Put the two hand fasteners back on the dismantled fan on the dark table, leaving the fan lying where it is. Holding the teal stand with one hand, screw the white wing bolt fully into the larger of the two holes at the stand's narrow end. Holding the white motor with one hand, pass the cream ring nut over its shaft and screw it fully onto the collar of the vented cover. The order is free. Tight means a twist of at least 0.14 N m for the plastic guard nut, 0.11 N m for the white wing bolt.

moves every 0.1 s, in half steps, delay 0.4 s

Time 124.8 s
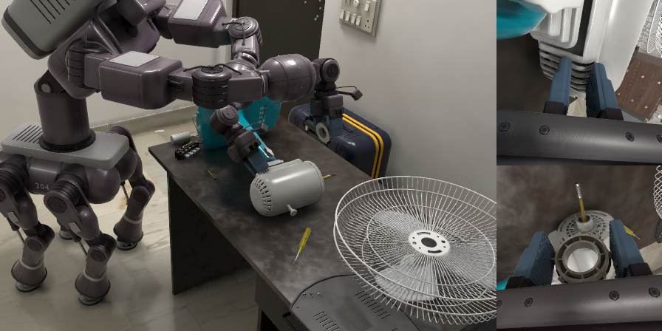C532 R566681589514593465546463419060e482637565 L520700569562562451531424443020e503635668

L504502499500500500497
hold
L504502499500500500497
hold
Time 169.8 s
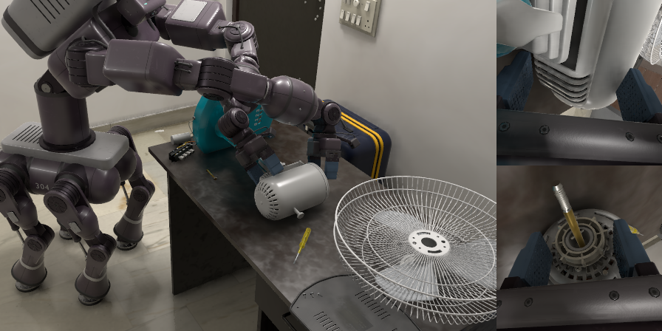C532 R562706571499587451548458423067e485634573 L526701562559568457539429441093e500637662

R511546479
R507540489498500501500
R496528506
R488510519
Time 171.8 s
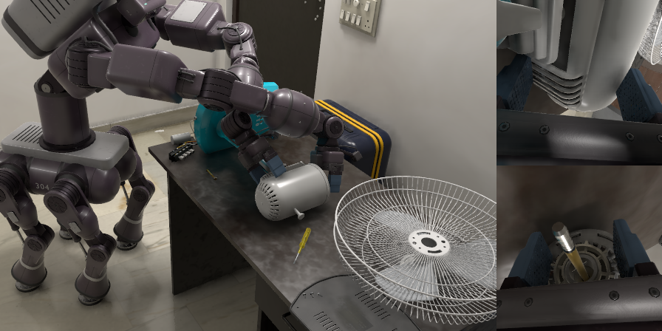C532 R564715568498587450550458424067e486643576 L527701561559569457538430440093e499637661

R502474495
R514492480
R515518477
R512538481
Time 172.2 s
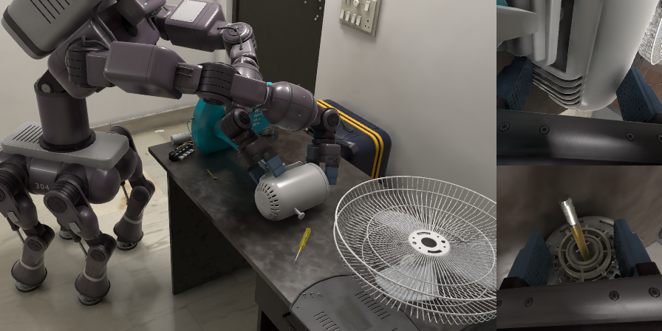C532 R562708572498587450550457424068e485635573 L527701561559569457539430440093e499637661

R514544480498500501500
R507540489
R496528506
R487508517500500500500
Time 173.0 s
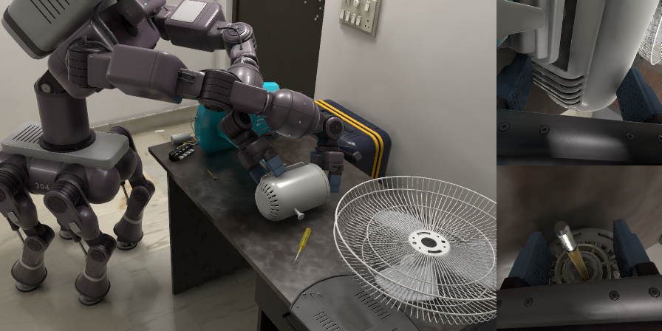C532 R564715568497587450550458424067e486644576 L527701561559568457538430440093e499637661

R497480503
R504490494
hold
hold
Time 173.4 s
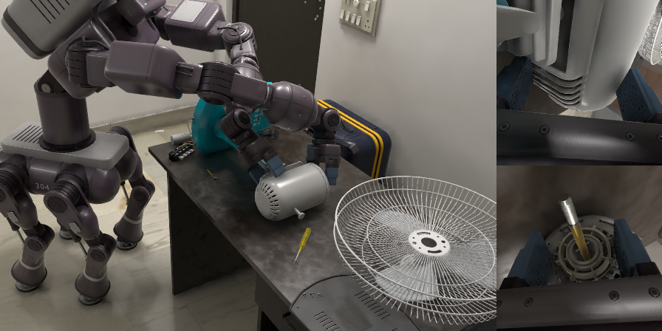C532 R562709571498586450550457425068e485636574 L527701561559569457539430441093e499637661

hold
hold
R509514488498498501500
R517528477498496501500
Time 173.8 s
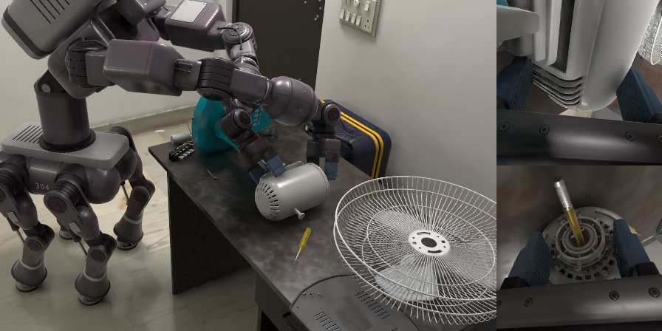C532 R562706571497587450550458424067e485634573 L527701561559569457539430440093e499638661

R519538476
R514536480
R502528499
R490518512500500500500
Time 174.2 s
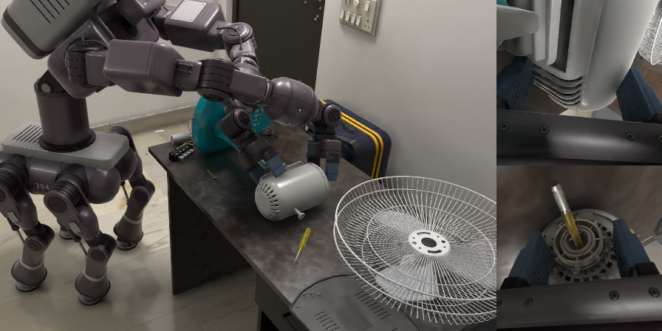C532 R563709569497586449551458425068e486638575 L527701561559569457539430440093e499638661

R486496520
R485474518
R485464518
R488462515
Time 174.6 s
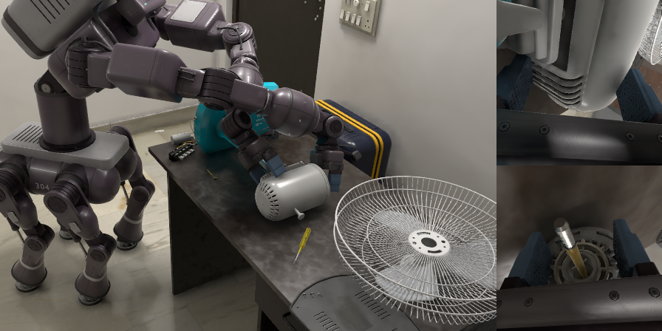C532 R564715568497586449551458425067e486643577 L527701561559569457538430440093e499637661

R497472503
R510484486
R515508477
R515528482
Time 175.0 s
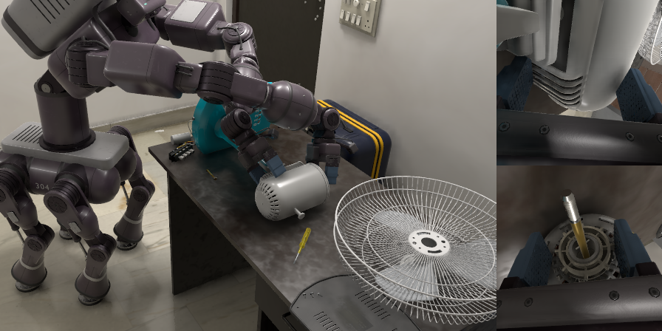C532 R562709571498586449551457426068e485637574 L527701561559569457539430440093e499637661

R512540481498500501500
R511540483
R501530497
R490520512
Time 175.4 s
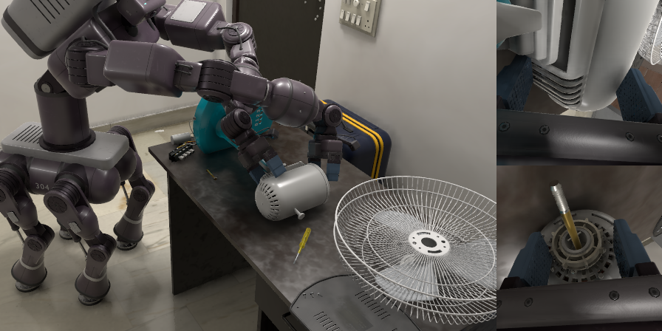C532 R563709569497586450551458425068e485638575 L527701561559569457538430440093e499638661

R486494520500500500500
R485474518
R485464518
R487464516
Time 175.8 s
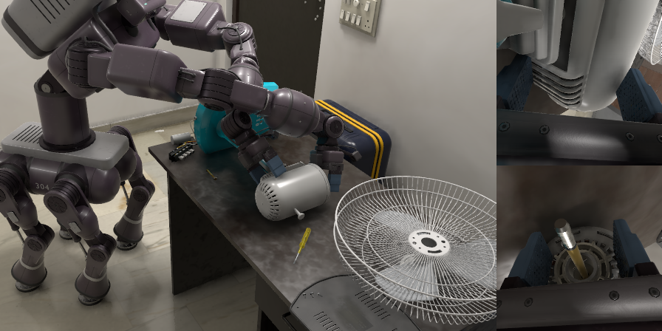C532 R564715568497586449551458425069e486643576 L527701561559568457538430440093e499637661

R497472503
R512484485
R518508479
R515530482
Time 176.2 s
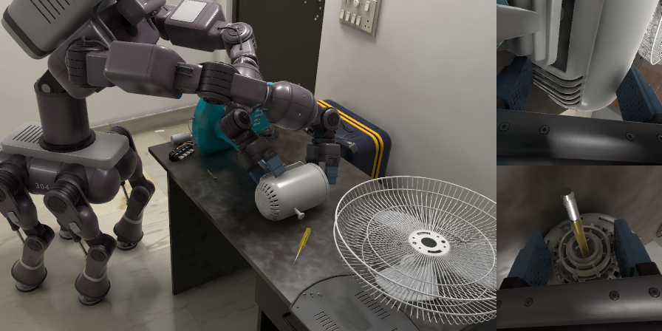C532 R561708571497586449551458425068e485636573 L527701561559569457539430440093e499638661

R512540481
R510540481
R501530497
R490520512
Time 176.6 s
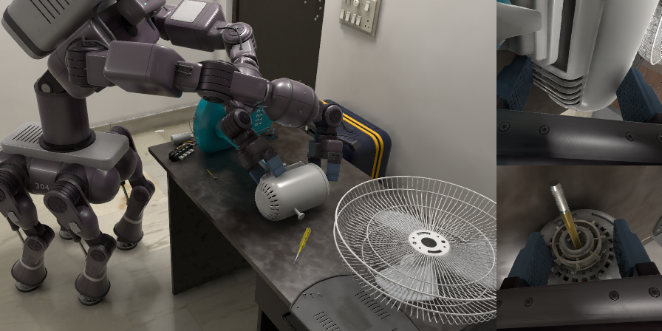C532 R563709569496586450551458425068e486638575 L527701561559569457538430440093e499638661

R484496521
R483476519
R485464518e497454486
R488464515
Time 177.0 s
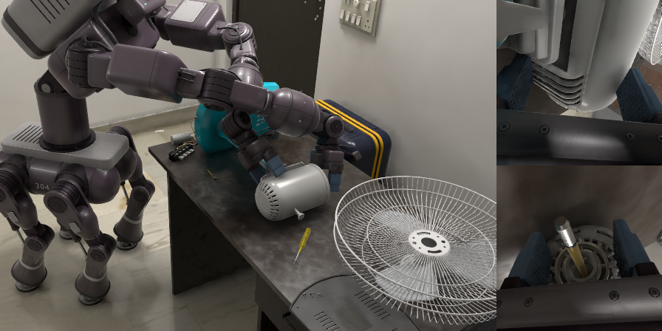C532 R564715568496586449551458425069e486643576 L527701561559568457538430440093e499637661

R498470505
R510484486
R515508477
R515530482
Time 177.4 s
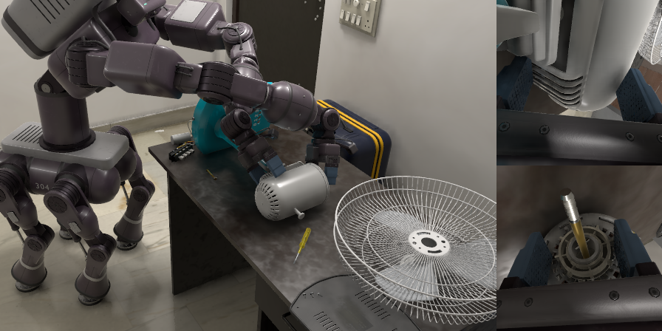C532 R561708571497586449551458426068e485635574 L527701561559569457539430440093e499637661

R514540480
R511540483
R501530497
R490524514
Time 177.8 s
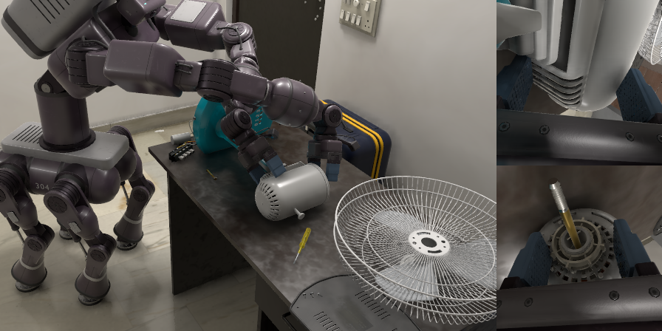C532 R563709569496586450551458425068e486638575 L527701561559569457538430440093e499638661

R486512520
R485490518
R485466518
R487460517
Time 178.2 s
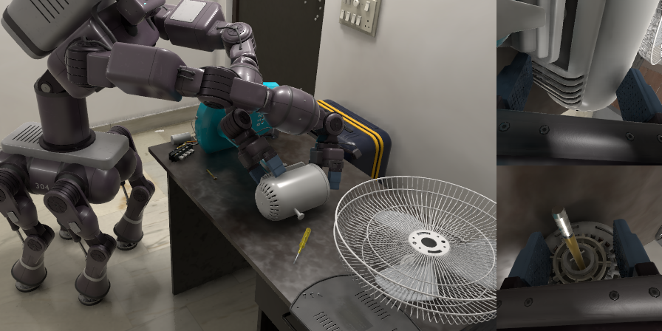C532 R564712567496586449551458425067e486642577 L527701561559569457538430440093e499638661

R496474506
R504486494
hold
hold
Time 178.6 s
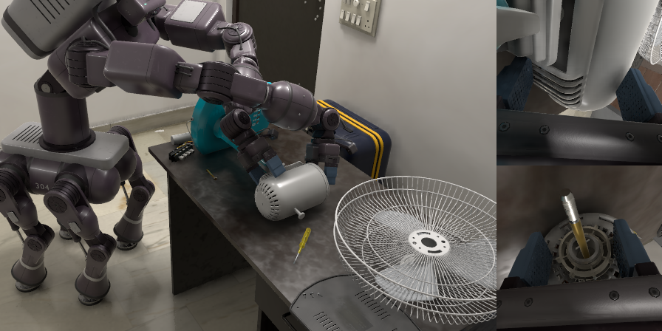C532 R561708571497586449551458425068e485635573 L527701560559569457539429441093e499638661

hold
hold
R511514490
R518528479500498500500
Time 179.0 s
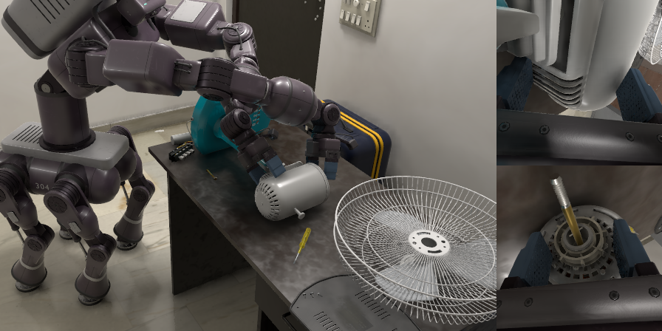C532 R561706571497586449551458425067e485634573 L527701560559569457539430441093e499638661

R517540477
R514538480
R501530497
R490524512
R485510518
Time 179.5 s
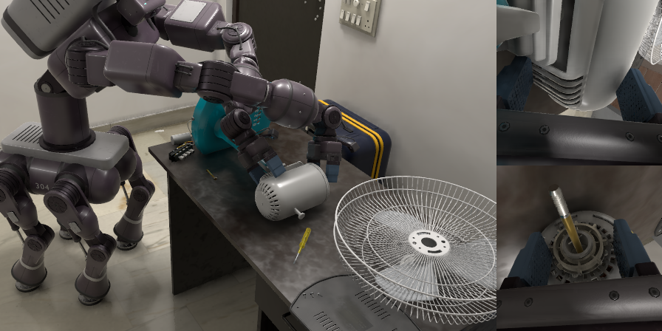C532 R563710569497586450552458425068e486640575 L527701561559569457538430440093e499637661

R487484516
R485462518
R487460517
R499470503
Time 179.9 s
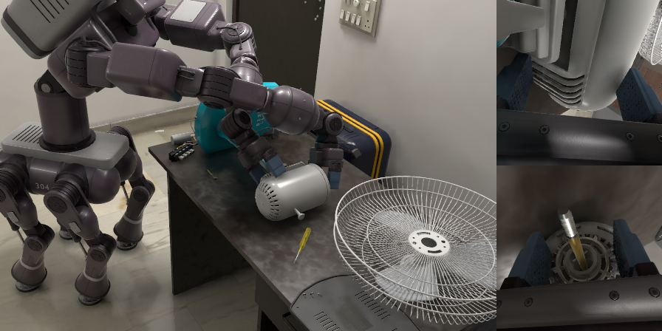C532 R563714569497586449552458426069e486641576 L527701561559569457538430440093e499637661

R512484485
R515508477
R515530482
R514540480
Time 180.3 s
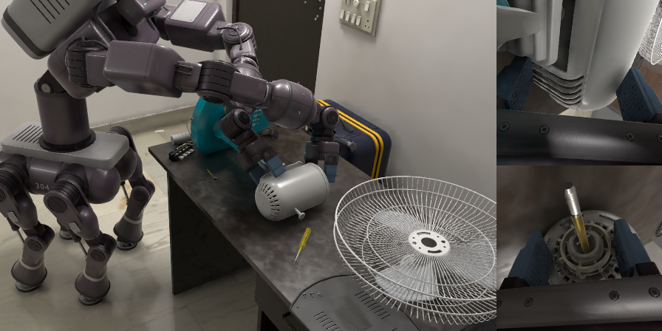C532 R561707572497586449552458426067e485634573 L527701561559569457539430441093e499638661

R511540483
R501530497
R490524512
R485512518
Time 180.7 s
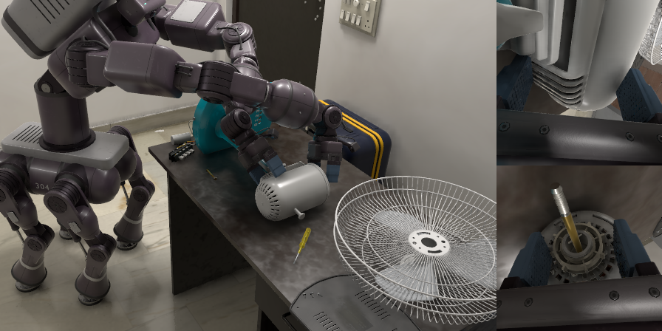C532 R563710568497586450552458425068e486640575 L527701561559569457538430440093e499638661

R485488516
R485462518e496448484
R487458517e496452489
R501468502
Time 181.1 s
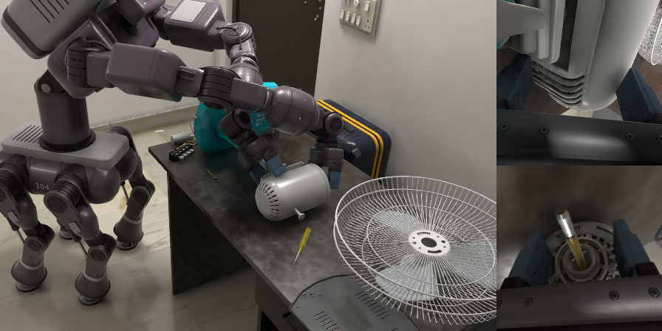C532 R563713568496586449552458425068e486642576 L527701561559569457538430440093e499638661

R512482485
R516508479
R514530480
R513544478
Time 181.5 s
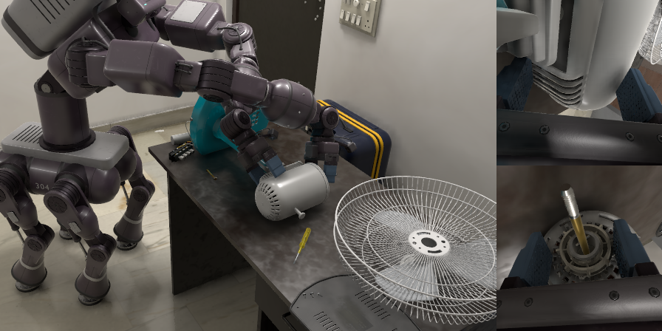C532 R561707572497586449552458426067e485634573 L527701560559569457539429441093e499638661

R510546481
R500540496
R490522514
R485510518
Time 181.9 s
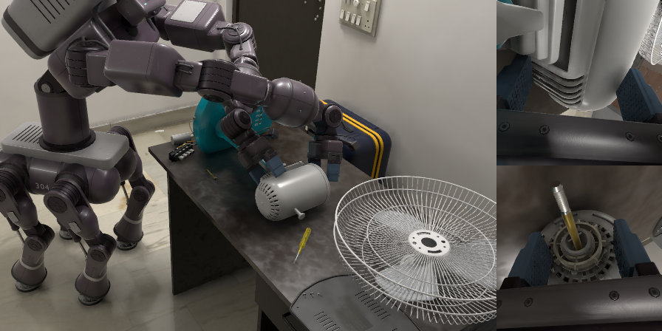C532 R563709569497586450552459425068e486639576 L527701561559569457538430440093e499638661

R487490517
R485472518
R487460517
R495470508
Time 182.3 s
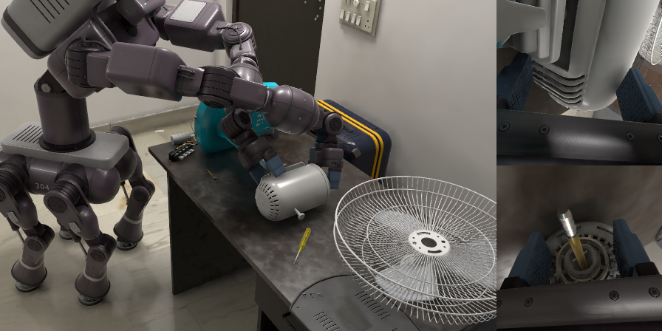C532 R563713569497586449552458426069e486640576 L527701561559569457538430440093e499638661

R503484497
hold
R503500497
hold
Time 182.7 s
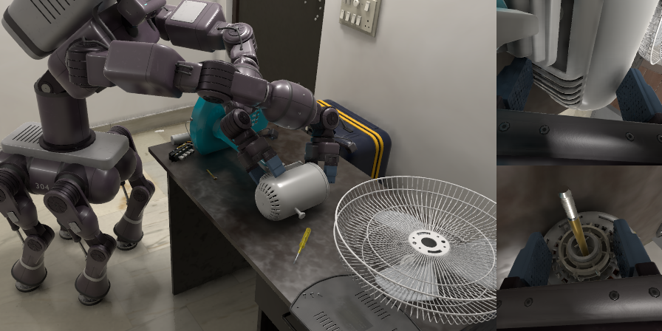C532 R561707572497586449552458426067e485634573 L527701560559569457539429441093e499638661

hold
R502510499508498505500
R504518499517498511500
R503524497523498515500
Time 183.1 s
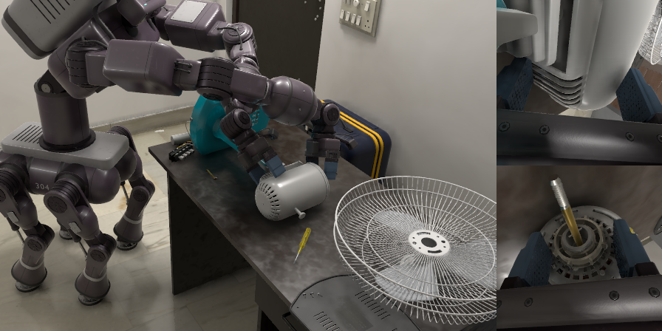C532 R561706571497586449552458426067e485634573 L527701560559569457539430441093e499638661

R505522496520500514500
R503516497512500510500
hold
hold
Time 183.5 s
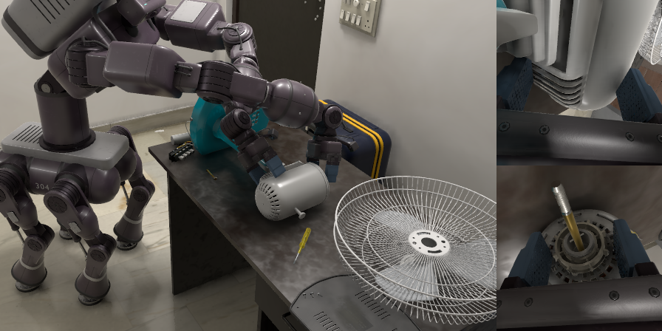C532 R562709571492590458555469423067e485638574 L527701560559569457539430441093e499638661

R502500499499500498496 L504504500502502499497
hold
R500500500500500500500
R499502498500500500496
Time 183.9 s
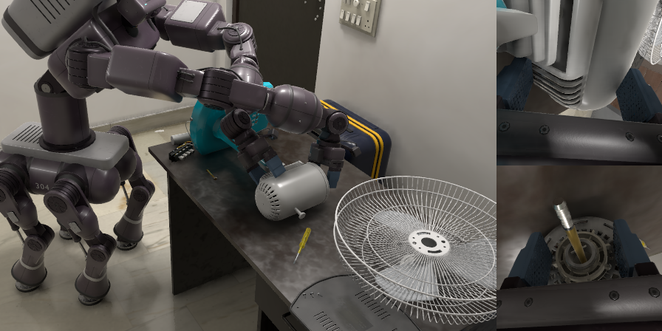C532 R562711570488592463556476421067e486642576 L527701560559569457539430441093e499638661

L504504500502500499500
R501502497500500500496
hold
hold
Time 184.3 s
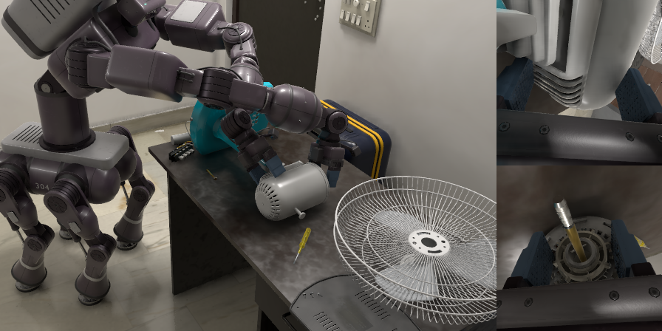C532 R562711570488592463556475421060e486642576 L527701560558569457539430440091e499638661

R502502499500500500506
hold
hold
hold
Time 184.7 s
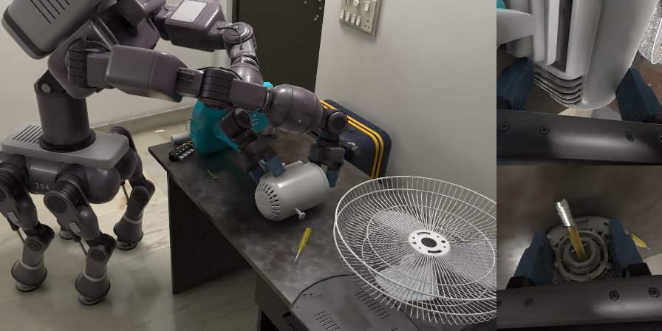C532 R562711570488592463556476421059e486642575 L527701560558569457539430440090e499638661

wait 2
Re498508494
Re497514491
Re496516489
R502502499e497516491
R504500499494500496500e494512489
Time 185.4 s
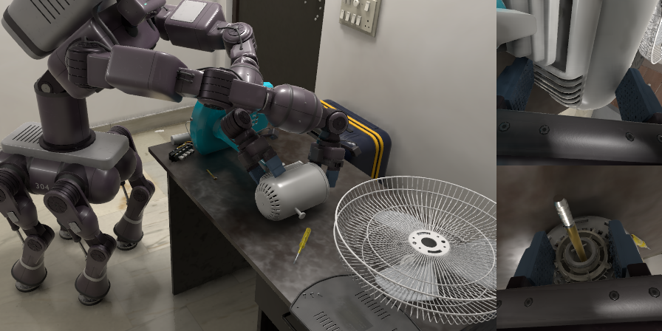C532 R562711570488592464556476421059e486643575 L527701560558569457539430440090e499638661

R505500496484502487500
R504500494474502482500
R505502490469504479500
R505500490469504479506
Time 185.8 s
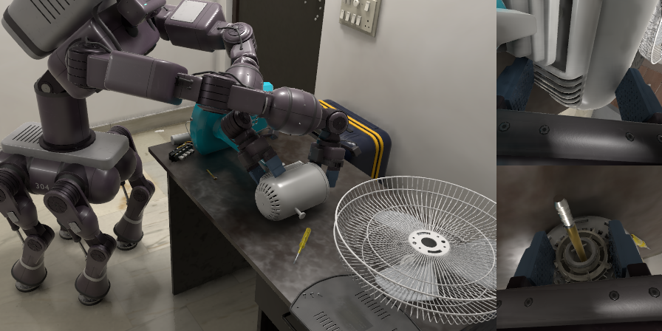C532 R562711570487592464556476421059e485646573 L527701561558569457539430440090e499637661

R505500490469504479500
R505500490469504479506
R505500490469504479500
R504498492475504484500e506490515
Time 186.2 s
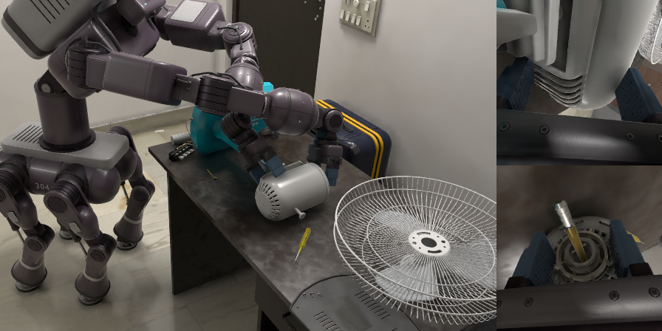C532 R563711570497586450551458425061e484644571 L527700560558569457539430440090e499638661

R502500495486502490500
R501500497495500498506
R501500497500500500500
R501500497500500500506
